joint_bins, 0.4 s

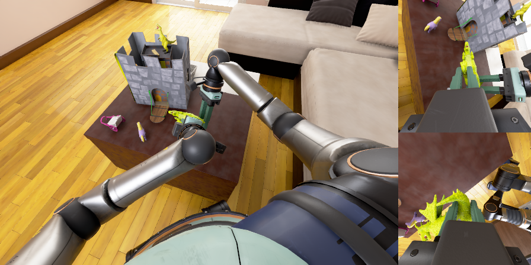R joints 42 30 -27 81 66 -112 120, 451 -221 610, -21 32 -92, -98 0 22, 24. L joints 46 -10 -77 99 -5 -100 128, 427 -136 683, 76 -14 -63, 44 -60 66, 9. Torso joints 100. Camera 105 -32 1110, 52 -26 -82, -45 -89 0

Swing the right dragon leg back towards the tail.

128 128 128 128 128 128 128 1 128 128 128 127 127 128 128 97 128
